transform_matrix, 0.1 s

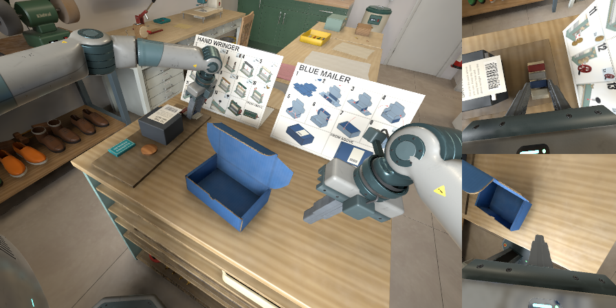R 559 -283 151, 0 31 -95, 37 -88 -29, 0. L 762 322 42, -5 34 -94, 99 15 0, 47. Base. Camera 231 -298 576, 58 44 -69, 65 -76 6
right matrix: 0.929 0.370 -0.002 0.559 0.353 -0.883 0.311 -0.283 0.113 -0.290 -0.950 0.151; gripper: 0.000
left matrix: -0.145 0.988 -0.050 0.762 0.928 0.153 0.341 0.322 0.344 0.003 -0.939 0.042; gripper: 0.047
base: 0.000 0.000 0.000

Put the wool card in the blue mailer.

right matrix: 0.929 0.370 -0.002 0.559 0.352 -0.883 0.311 -0.283 0.114 -0.290 -0.950 0.151
left matrix: -0.079 0.996 -0.027 0.754 0.935 0.084 0.344 0.310 0.345 0.002 -0.939 0.093; gripper: 0.042
